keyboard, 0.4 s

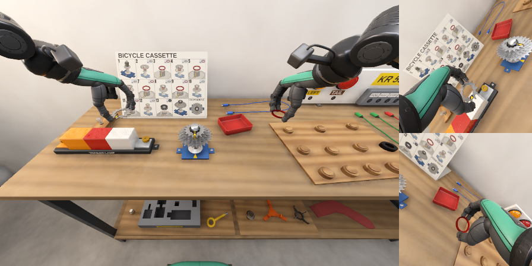R 242 219 338, 0 100 1, -8 -1 100, 38, tips 15 19 125, 24 72 125, 6 71 126, -10 42 57, -22 41 52. L -236 217 339, 0 100 1, -44 1 -90, 55, tips 15 -11 124, 24 -81 125, 6 -81 126, -10 -43 56, -22 -42 51. Base. Head 0 33. Camera 1274, 0 67 74, 100 0 0

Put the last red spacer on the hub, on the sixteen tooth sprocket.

R> a72 r3 x15 thumb -1 0 -1 middle 1 1 0 L> x15
